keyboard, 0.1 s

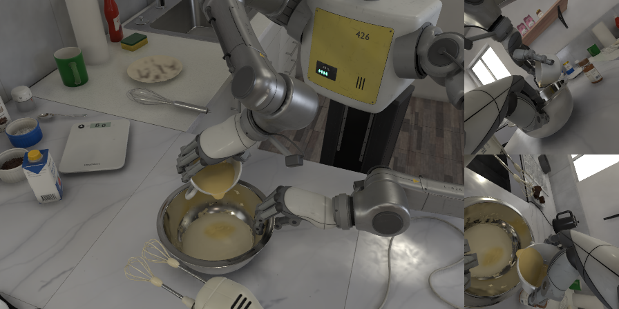R -38 549 603, -12 87 47, -96 1 -26, 103, tips 10 -3 134, 27 117 131, 8 116 134, -10 113 132. L 57 634 530, -60 79 11, 78 61 -14, 0, tips 17 -40 133, 25 -58 135, 6 -55 135, -11 -57 131. Camera 711, -1 65 76, 100 1 0

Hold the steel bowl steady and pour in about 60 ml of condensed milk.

R> r1 w2 k3 l1 x15 thumb 1 0 1
